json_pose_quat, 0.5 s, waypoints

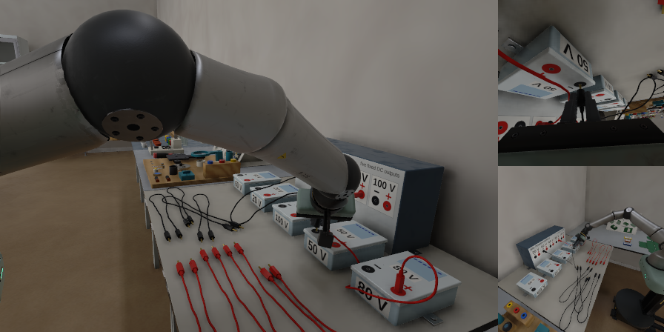R 734 -73 83, 47 55 -69, -76 65 0, 13. Base. Camera 236 -508 375, 55 80 -25, 83 -56 3
{"arm": {"position": [0.734, -0.073, 0.083], "rotation": [0.357, -0.383, 0.836, 0.164], "gripper": 0.013}, "base": [0.000, 0.000, 0.000]}

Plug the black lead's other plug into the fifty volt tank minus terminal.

{"arm": {"position": [0.732, -0.074, 0.065], "rotation": [0.353, -0.385, 0.838, 0.161], "gripper": 0.000}}
